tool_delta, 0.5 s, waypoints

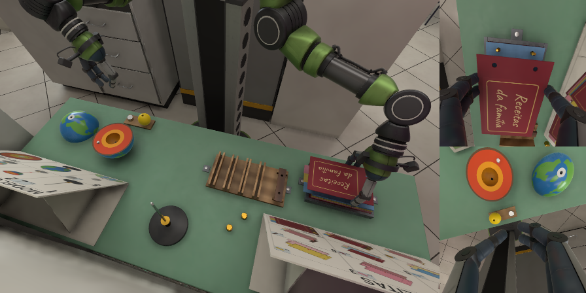R -353 461 545, 0 100 0, -89 0 45, 17, tips 0 -18 145, 12 16 146, -12 16 146. L 365 579 261, -1 100 0, -28 -1 -96, 104, tips 0 61 146, 12 -60 147, -12 -60 147. Base. Camera 653, -1 83 55, 100 1 0

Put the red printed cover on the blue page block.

R500500500501500499499t500500500i500500500m500500500 L519499507500497499486t500474501i500522501m500521501 B500500500
